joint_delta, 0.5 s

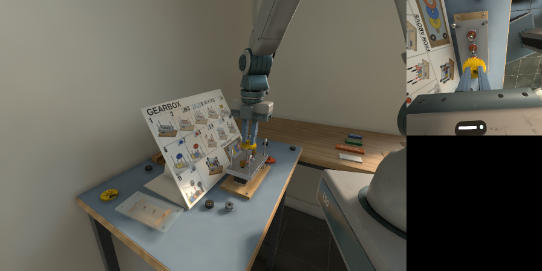R joints 7 22 -37 130 23 35 48, 346 -237 1000, 0 0 -100, -94 34 0, 14. Torso joints 599. Base. Camera 345 320 1231, 24 -90 -37, -97 -25 -1

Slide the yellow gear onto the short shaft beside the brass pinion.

R509511511502513488489486 B500500500
